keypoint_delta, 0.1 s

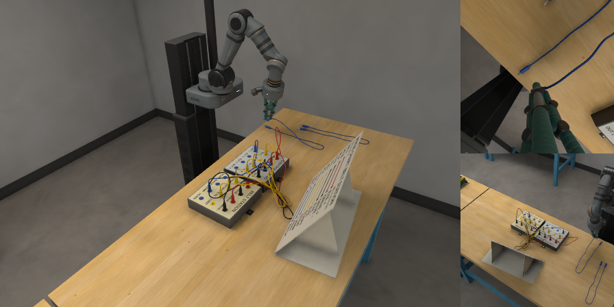R 150 737 1398, -9 97 23, 79 21 -58, 13. Base. Camera 832, -3 56 83, 100 5 0

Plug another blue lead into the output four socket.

R496459474538507485518497499 B500500500
